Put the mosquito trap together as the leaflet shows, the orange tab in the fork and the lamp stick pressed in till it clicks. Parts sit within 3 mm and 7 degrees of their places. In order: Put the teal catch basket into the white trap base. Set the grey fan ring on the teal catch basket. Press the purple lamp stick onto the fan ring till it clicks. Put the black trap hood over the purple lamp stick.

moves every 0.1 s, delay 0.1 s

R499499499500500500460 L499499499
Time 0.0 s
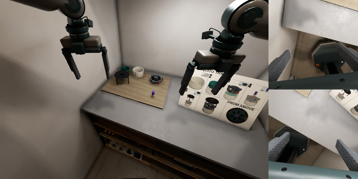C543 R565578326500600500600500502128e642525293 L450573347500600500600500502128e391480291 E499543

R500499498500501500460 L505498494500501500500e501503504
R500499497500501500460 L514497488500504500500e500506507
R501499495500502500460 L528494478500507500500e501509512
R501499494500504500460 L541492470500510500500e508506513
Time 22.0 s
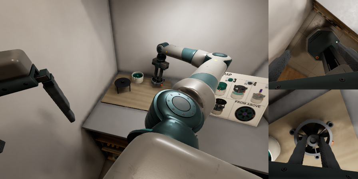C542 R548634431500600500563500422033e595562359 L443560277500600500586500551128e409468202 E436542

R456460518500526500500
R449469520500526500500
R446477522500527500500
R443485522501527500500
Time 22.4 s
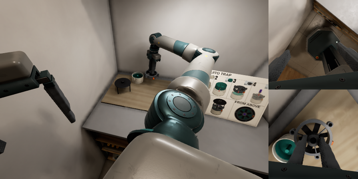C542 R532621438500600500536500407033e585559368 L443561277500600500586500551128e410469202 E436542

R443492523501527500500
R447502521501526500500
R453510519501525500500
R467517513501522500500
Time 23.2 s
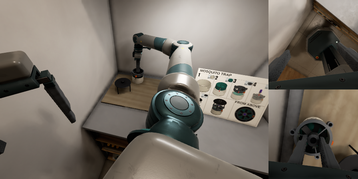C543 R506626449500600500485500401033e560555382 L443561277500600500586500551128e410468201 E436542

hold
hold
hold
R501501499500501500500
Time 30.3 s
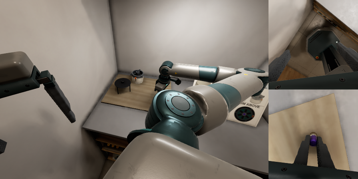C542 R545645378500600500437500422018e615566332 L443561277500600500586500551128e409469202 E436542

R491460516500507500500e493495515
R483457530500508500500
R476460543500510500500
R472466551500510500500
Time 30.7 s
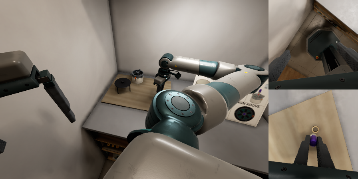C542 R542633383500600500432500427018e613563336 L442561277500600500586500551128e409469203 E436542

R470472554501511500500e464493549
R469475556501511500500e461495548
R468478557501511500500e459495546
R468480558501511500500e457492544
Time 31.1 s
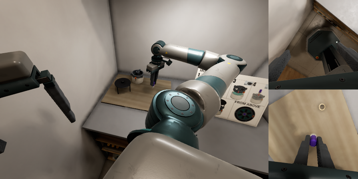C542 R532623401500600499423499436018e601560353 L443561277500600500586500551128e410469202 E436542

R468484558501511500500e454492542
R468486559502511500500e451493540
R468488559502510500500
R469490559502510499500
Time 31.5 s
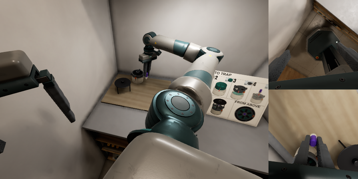C542 R521617422499600498415499447018e585558368 L443561277500600500586500551128e410468202 E436542

R470494557502510499500
R472498552502511499500
R479504540502509500500
R487508527502507500500
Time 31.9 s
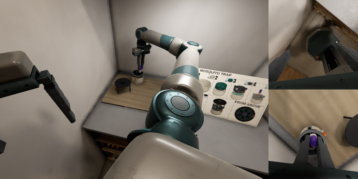C542 R510615442500600498409499458018e566555379 L443561277500600500586500551128e410468202 E436542

R495507514
hold
hold
hold
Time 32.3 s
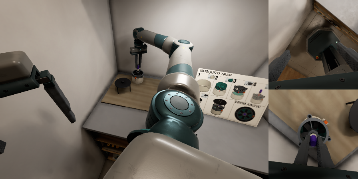C543 R506617449500600500407500464018e560554382 L443561277500600500586500551128e410468201 E436542

hold
hold
R500501498
R501503498
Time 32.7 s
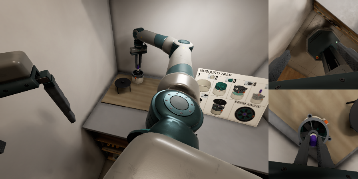C542 R506617449500600500407500464018e560554382 L443561277500600500586500551128e410468202 E436542

R501505498499500500500
R501505498
R500505498
R500505498
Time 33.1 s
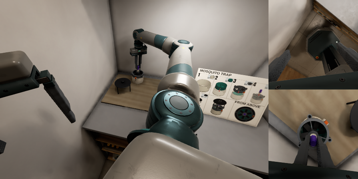C542 R506619449500600499407500464018e559554382 L443561277500600500586500551128e410468202 E436542

R500505499
R501507498
R500506498
R500507498
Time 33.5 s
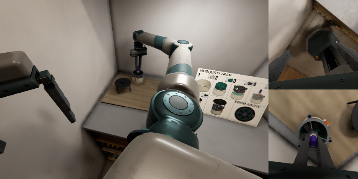C542 R506621449500600499407500464018e559555383 L443561277500600500586500551128e410468202 E436542

R501509498500500500500
R501511498
R501513499
R500500500500500500500
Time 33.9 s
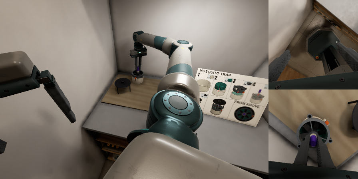C542 R506622450500600500407500464018e559555383 L443561277500600500586500551128e410469203 E436542

R500500499
hold
hold
hold
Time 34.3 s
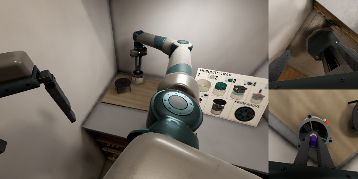C542 R506622449500600500407500464018e559555383 L443561277500600500586500551128e410469202 E436542

hold
R500500498
R500500498499500500527
hold
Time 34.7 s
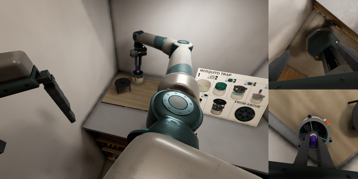C542 R506622449500600500407500464018e559555383 L443561277500600500586500551128e410468202 E436542

hold
R500498498
R501495498
R501486498501502500500
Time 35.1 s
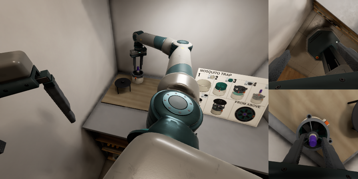C543 R506622449500600499407500464045e559555382 L443561277500600500586500551128e410468201 E436542

R500476498501505500540
R496465496500509500540
R489459493500512500529
R474464485500514500500
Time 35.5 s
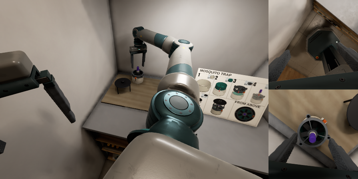C543 R505614449500600500404500470099e559554382 L443561277500600500586500551128e410468202 E436542

R460473478500514500500
R450486472500514499500
R446497470500514499500
R450507472500514500500
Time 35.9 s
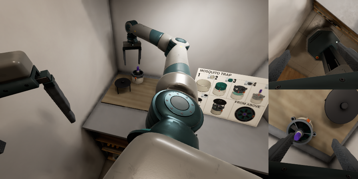C542 R492605442500600500401500487104e554553384 L443561277500600500586500551128e410468202 E436542

R456512476500514500500
R469515482500512501500
R481515488500509501500
R492510493
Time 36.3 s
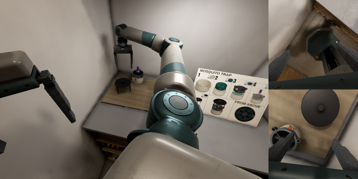C542 R478610434500600500400500503104e547553386 L443561277500600500586500551128e410468202 E436542

hold
R500500498500501500500
hold
hold
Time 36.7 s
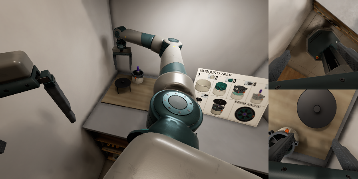C542 R476612433500600500400500506104e547554386 L443561277500600500586500551128e410468202 E436542

hold
R500501487500500500460
R499504475500500500460
R498508463500500500460
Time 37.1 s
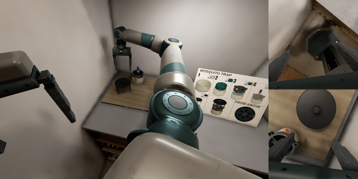C543 R476613431500600500400500507087e547554386 L443561277500600500586500551128e410468202 E436542

R498511457500500500480
R498518457
R498525461
R499530472
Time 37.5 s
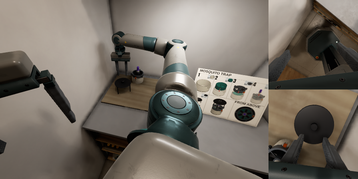C542 R475618418500600501400500507051e552555385 L443561277500600500586500551128e410468202 E436542

R500531484
R500524493
R500516497
R500508498
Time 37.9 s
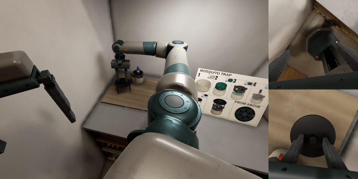C542 R475628413501600500400501507051e554556384 L443561277500600500586500551128e410468202 E436542

hold
hold
R501499499500500501460
R501499499500500500460
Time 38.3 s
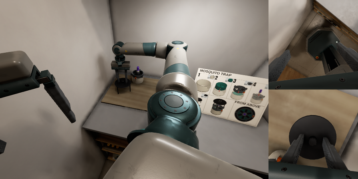C542 R475629413500600500400500507051e554556384 L443561277500600500586500551128e410468202 E436542

R501498499500500500460
R500498499500500500490
R500498499500500500490
R500498498500500500490
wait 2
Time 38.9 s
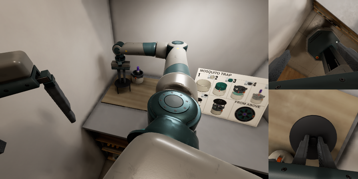C542 R475629413500600500400500507023e554556384 L443561277500600500586500551128e410468202 E436542

R501499499
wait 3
R502484500500502500500
R504468503500505500500
R510451510500510500500
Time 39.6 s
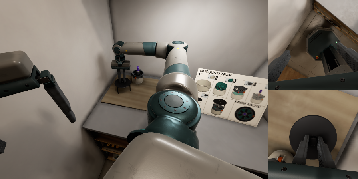C542 R475627413500600500400500508023e555556384 L443561277500600500586500551128e410468202 E436542

R516443517500513500500
R523441524500515500500
R527443528500515500500
R530447532501515499500
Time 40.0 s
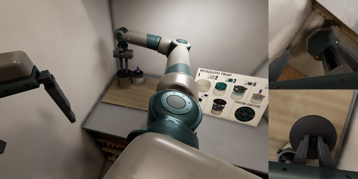C542 R481608420500600499403500523023e556554384 L443561277500600500586500551128e410468202 E436542

R532451535501515499500
R535457539501515499500
R538464542500515499500
R539480543501515499500
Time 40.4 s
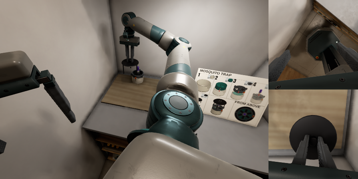C542 R492592433500600499408500540023e556552384 L443561277500600500586500551128e410468202 E436542

R538499542501516499500e495497501
R531522533501515499500e501501499
R522539524501515500500e505504498
R513543513502513500500e507506497
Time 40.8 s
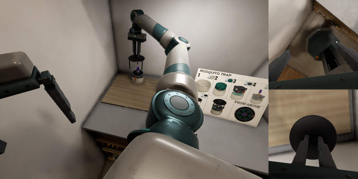C542 R504594446500600499417501556023e555551384 L443561277500600500586500551128e410468202 E436542

R507537506502510500500e507505498
R503522500501506500500
hold
hold
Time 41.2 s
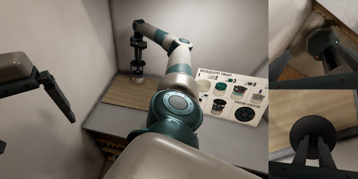C543 R506606449500600500424500565023e558553383 L443561277500600500586500551128e410468201 E436542

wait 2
R500499499
R500500499
R500502499
R500504498
